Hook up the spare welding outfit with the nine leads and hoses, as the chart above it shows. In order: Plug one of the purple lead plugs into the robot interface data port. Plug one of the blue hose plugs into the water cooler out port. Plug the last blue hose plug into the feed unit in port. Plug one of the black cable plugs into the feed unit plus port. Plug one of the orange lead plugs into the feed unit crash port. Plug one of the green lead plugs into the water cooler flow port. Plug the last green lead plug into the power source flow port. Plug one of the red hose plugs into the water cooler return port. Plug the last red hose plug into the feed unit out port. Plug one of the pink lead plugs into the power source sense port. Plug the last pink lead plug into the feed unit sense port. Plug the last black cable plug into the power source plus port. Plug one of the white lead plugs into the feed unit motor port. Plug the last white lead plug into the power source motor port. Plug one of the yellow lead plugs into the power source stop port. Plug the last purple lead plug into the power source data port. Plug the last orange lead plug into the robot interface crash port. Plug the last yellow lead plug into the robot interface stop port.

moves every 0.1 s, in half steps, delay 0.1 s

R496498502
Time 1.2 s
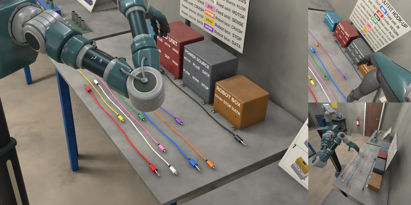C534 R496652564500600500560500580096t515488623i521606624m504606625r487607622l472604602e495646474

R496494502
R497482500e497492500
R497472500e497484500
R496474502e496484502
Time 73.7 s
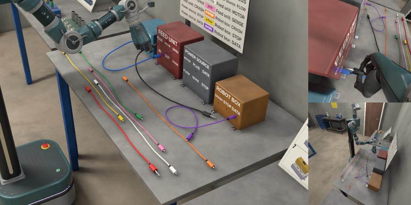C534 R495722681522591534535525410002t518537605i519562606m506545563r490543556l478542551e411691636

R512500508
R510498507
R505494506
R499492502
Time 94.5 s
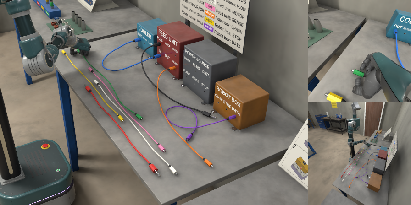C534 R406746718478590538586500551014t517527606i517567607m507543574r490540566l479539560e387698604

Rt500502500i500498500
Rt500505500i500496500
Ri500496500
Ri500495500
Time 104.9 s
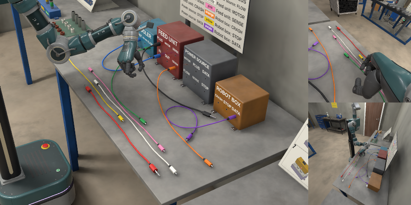C534 R486713605537592487446510417013t517527606i517567608m507544574r490540566l479539559e402696629

R524528384491534501500e553468517
R517552394493532502500
R506574408493530502500
R499584422493526502500
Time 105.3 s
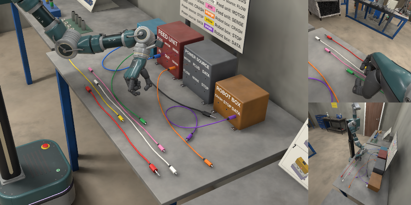C534 R491724578529592473425504434014t517527606i517567608m507544574r490540566l479539559e415689627

R497578451496518501500
R495560477496510499500
R495536494498504499500
hold
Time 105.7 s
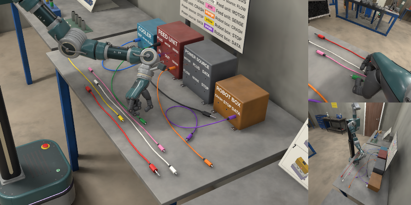C534 R490738571526591468419502442014t517527606i517567608m507544574r490540566l479539559e418686624

R497500501500500500500
hold
hold
R497508501
R497522501
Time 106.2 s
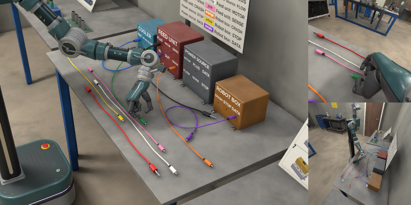C534 R491739571525591468419502442014t517527606i517567608m507544574r490540566l479539559e419685624

R498530499
R498530499
R497524501
R497518501498498499500
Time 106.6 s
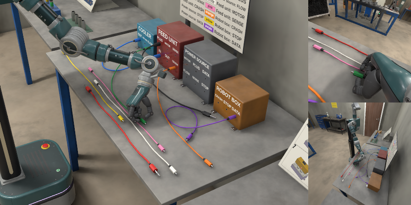C534 R491745571525591468419502442014t517527606i517567608m507544574r490540566l479539559e420684623

R496510501
hold
hold
R499504502503500499500i499501502
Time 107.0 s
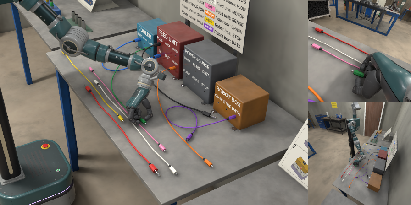C534 R491746571526591467419501441013t517527606i518566606m507544574r490540566l479539559e421684623

hold
R497504501i499501502
Ri499502502
Rt500505500i500496501
hold
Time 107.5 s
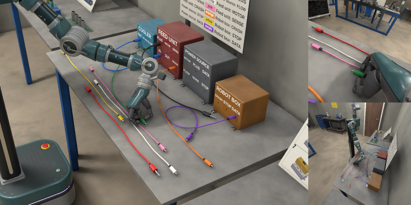C534 R491746571526591467419502441013t517527606i517566607m507544574r490540566l479539559e421684622

hold
Ri499502501
Rt500501500
Rt500501500
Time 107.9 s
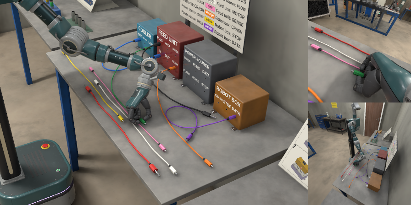C534 R490746570526591467419502442008t517532606i518565606m507544574r490540566l479539559e421684622

Rt501502500i500501501
Rt501503500i500501501
Rt500503500
hold
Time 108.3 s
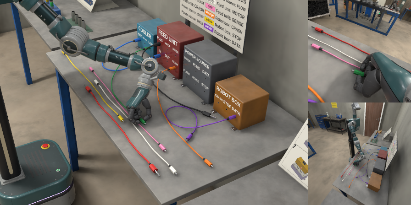C534 R491746571526591467419502441006t518535606i518567606m507544574r490540566l479539559e421684622

Ri500502502
Ri499502502
hold
Rt500496500i499501502
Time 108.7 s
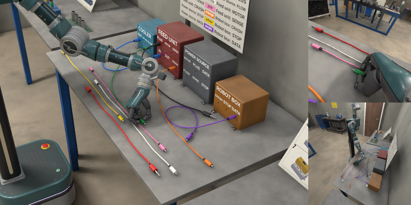C534 R491746571526591467419502441005t517536606i518567606m507544574r490540566l479539559e421684623

Rt501503497i501495499m500500499r500500499l500500499
Rt500499500i500499502m500500501r500500501l500500501
Rt500502501i500497502l500500501
Ri499503502r500500501l500500501
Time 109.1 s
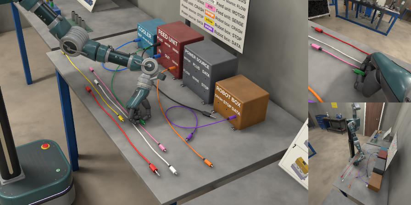C534 R490746570526591467419502442004t518536605i518565606m507544574r490540566l479539560e421684622

hold
Rt500501500
hold
hold
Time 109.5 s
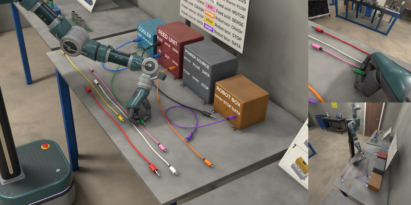C534 R491746571526591467419502441004t518536607i517567606m507544574r490540567l479539560e421684622

Rt500501500
hold
hold
hold
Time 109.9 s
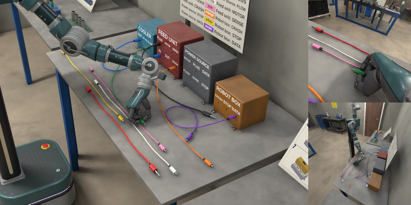C534 R491746571526591467419502441003t518537607i517567606m507544574r490540567l479539560e421684623

Rt501503496i501495499m500500499r500500498l500500499
Rt502512491i503486495m500500497r500500497l501500497
Rt503519486i504479490r500500497
Rm500500497r500500497l501501497
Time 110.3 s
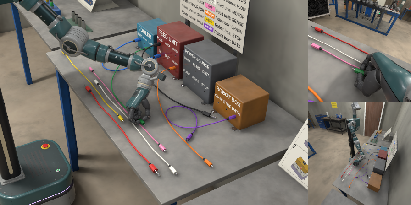C534 R491747570526591468419502441000t518539604i519564605m507544573r490540564l479539558e421684622

Rt502518488i503481490m500500497r500500497l501500497
Ri503481490m500500497r500500497
Rt502518487m500500497r500500497l500500498
Rt503519486m500500497r500500497l500500498
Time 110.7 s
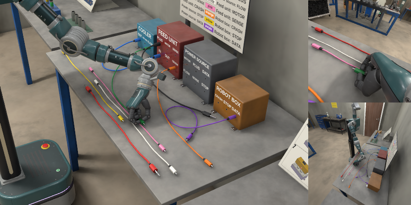C534 R491746570526591468419502441000t519540605i519564606m507544569r490540561l479539555e421684622

hold
Rt502519486i503479489m500500497r500501497l500501498
hold
Rm500500497
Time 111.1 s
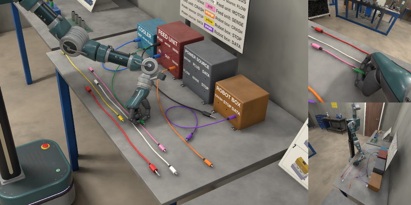C534 R491746571526591467419502441000t519541605i519564606m507544566r491540558l479540553e421684622

hold
Rt502520485i503478488m500501498r499501499l500501499
hold
hold
Rt503520485i504478487r500502499
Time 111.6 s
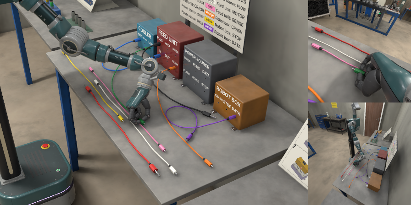C534 R491746571526591467419502442000t518541605i519564606m507545563r490541556l478541551e421684622

hold
R499502502
R499492504
R497478503
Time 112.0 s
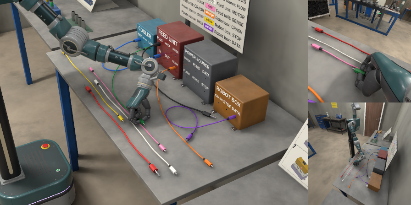C534 R491746570526591467419502441000t518541605i518564606m507545563r490543556l478541551e421684622

R497462501
R496454501
R496468501
hold
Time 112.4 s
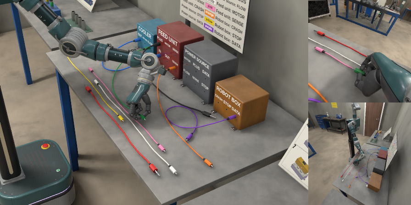C534 R491739571526591468419503441000t518540605i518563607m507545563r490543556l478541551e419686624

hold
R497498501
R499496504500498500500
R501488511500494500500
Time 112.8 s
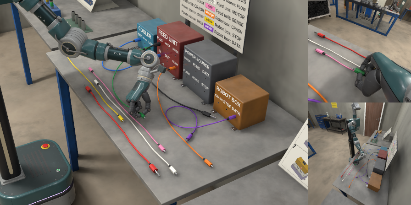C534 R491739571526591468419502441000t518540605i518563607m507545563r490543556l478541551e419685624

R505480523503486499500
R515468540505472497500
R521462553506462495500
R525466560508456494500
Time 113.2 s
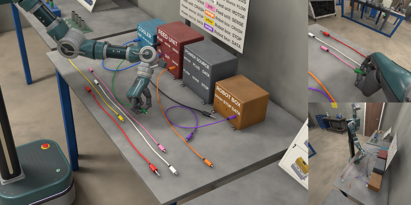C534 R493735575530591473426504433000t518540605i518563607m507545563r490543556l478541551e416688626

R524474562508452494500
R525482560508452496500
R525488560509452499500
R525492560509452499500
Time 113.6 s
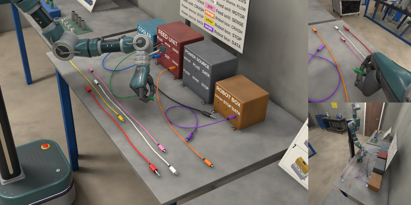C534 R499729589540591489453510412000t518540605i518563607m507545563r490543556l478541551e409692630

R523494560509450499500
R521498559511452499500
R524498558511452499500
R525498560508452500500e500500487
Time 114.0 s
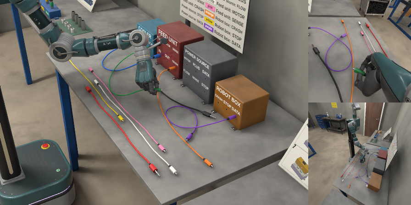C534 R506728604539591512491517402000t518540605i518563607m507545563r490543556l478541551e405695631

R525500560508452502500
R526502563510452503500
R530504566510452503500
R533512567508452502500
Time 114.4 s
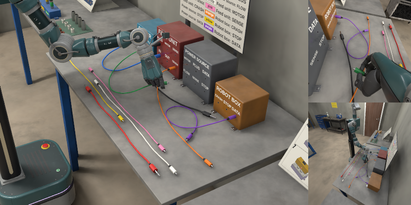C534 R511728616532591528522522405000t518540605i518563607m507545563r490543556l478541551e407694629

R537522562507456504500
R532528544503472503500
R524526522502488501500
R512516510
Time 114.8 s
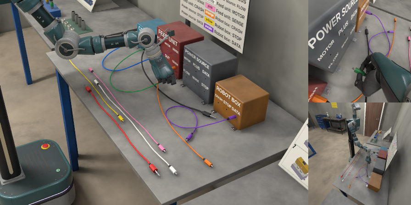C534 R520734630518590540548527417000t519540605i518563607m507545563r490543556l478541551e414689630

hold
hold
R496498499
hold
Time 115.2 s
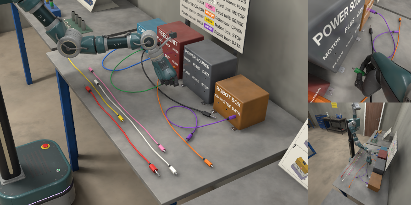C534 R521735630518590540549527417000t518540605i518563607m507545563r490543556l478541551e414689630

hold
R509498505500498500500
R527496515497494501500
R536496518497492503500
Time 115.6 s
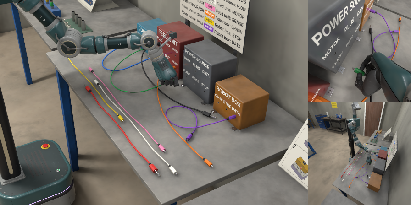C534 R521735630518590540549527417000t518540605i518563607m507545563r490543556l478541551e415688630

R533496517497494503500
R519496512497496501500
hold
hold
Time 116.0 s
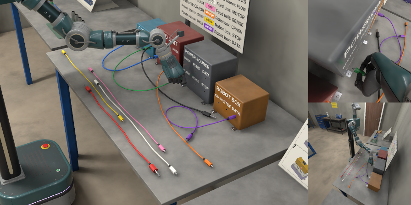C534 R529735634514591539553527419000t518540605i518563607m507545563r490543556l478541551e423682632

R496498499
hold
hold
R499498502
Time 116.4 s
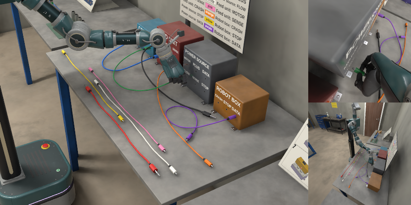C534 R529735634515591539553526419000t518540605i518563607m507545563r490543556l478541551e423682632

R505496506500498500500
R508496509
R508496509
R505498506
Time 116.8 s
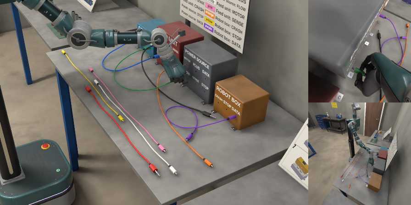C534 R530735635514591539553527420000t518540605i518563607m507545563r490543556l478541551e425680632

R503496503500500500500
R503496503500502500500
R505496506500504500500
R504494508500504500500
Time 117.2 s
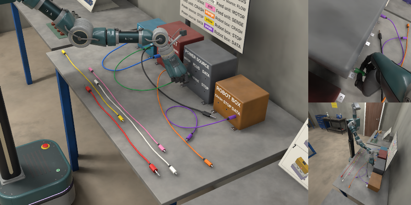C534 R531735635514591539552527419000t518540605i518563607m507545563r490543556l478541551e427678633

R506492508500504500500
R507492511501506498500
R507492513
R507496513501504498500
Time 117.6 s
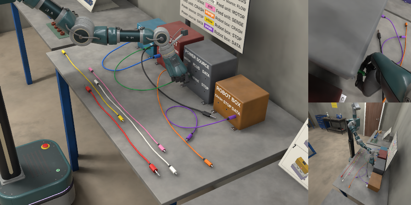C534 R532735636515591538549527417000t517541605i518563607m507545563r490543556l478541551e427677634

R507496513
R507496511500502500500
R510494509502502501500
R510492509501502498500
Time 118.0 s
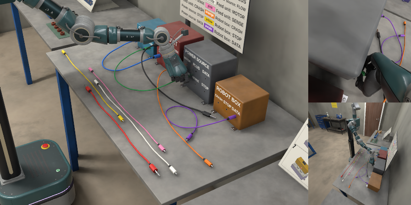C534 R532735636516591538547527416000t516541605i518563607m507545563r490543556l478541551e428676634

R512490510501502498500
hold
R505492510
R505494512506502489500
